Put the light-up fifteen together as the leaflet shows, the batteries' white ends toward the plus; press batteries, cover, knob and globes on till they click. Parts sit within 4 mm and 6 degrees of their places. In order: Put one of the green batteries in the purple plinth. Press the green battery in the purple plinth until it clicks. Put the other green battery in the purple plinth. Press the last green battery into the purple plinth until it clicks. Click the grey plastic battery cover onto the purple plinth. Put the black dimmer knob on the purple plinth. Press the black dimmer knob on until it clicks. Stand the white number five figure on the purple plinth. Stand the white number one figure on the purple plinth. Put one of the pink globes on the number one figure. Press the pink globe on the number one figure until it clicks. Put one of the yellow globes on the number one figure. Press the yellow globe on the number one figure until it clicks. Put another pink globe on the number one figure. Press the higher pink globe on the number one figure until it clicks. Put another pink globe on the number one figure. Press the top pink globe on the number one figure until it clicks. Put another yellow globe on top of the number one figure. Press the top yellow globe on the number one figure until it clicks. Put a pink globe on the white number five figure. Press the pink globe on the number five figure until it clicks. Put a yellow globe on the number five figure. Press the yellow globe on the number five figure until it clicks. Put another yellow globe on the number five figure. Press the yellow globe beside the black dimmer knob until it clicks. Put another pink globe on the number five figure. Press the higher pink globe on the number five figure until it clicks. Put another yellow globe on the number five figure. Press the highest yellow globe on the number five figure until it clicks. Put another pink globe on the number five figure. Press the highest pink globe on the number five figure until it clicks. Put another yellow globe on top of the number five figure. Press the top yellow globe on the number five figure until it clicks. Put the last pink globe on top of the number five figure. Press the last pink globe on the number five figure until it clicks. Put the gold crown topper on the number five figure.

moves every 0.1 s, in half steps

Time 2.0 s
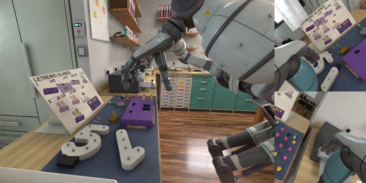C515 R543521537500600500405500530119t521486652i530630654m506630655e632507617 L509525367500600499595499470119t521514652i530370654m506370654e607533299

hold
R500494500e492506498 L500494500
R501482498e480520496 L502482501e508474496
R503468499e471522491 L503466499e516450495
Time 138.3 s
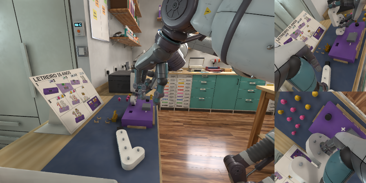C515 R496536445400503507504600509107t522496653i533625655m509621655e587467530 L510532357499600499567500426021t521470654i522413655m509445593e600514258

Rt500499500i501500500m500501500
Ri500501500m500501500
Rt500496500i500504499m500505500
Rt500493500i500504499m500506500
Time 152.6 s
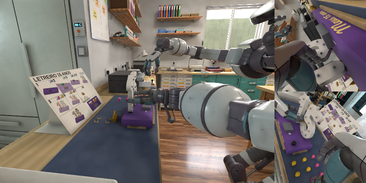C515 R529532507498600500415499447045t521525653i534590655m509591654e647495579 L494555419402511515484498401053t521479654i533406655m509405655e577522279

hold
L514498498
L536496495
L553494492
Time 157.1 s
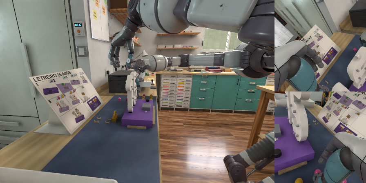C515 R496569489519594473420499440016t522533653i523584655m508554593e610511561 L483510420499600499584500445053t521479654i533406655m509405655e559483308

hold
Lt510495500i501492500m500498500
Lt544474495i502472498m500485502
Lt564447478i503443486m500444497
Lt556425457i503432471m498420481
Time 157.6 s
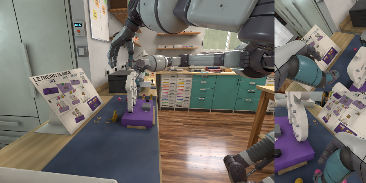C515 R496569489519594473420499440016t522533653i523584655m508554593e610511561 L483510420499600499584500445058t575446644i536365649m509370657e559483308

Lt517419444i502447469m497431476
Lt485438454i501473479m498464479
Lt486469475i500490490
Lt491492495i497504505m500502501
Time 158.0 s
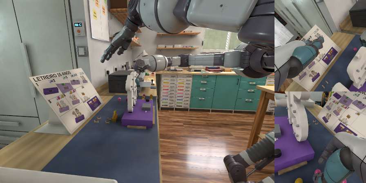C515 R496569489519594473420499440016t522533653i523584655m508554593e610511561 L483510420499600499584500445032t577374591i537325622m507318634e559483308

Lt498511509i490535526m499538520
Lt490529517i487576536m499593513
Lt477546514i491594526m501618468
Lt462556501i499584505m503586442
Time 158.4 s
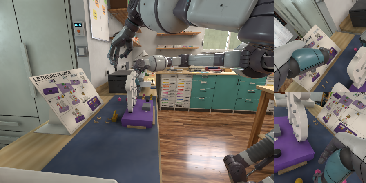C515 R496569489519594473420499440016t522533653i523584655m508554593e610511561 L483510420499600499584500445000t560408609i524407659m507430632e559483308

Lt467543493m503536448
Lt478525492i501519496m501506478
Li500504499m500501493
Lt495503497
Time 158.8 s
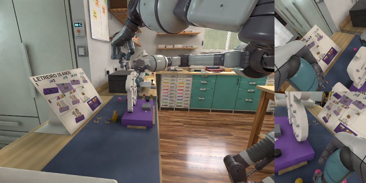C515 R496569489519594473420499440016t522533653i523584655m508554593e610511561 L483510420499600499584500445000t532443601i525437655m508445594e559483308

R498510500498500500500 L500508500t498502498i500502499
R498524498 L500522498t498502498i500502499
R498534498 L500538498i500499500
R498534500 L499552496i500503499
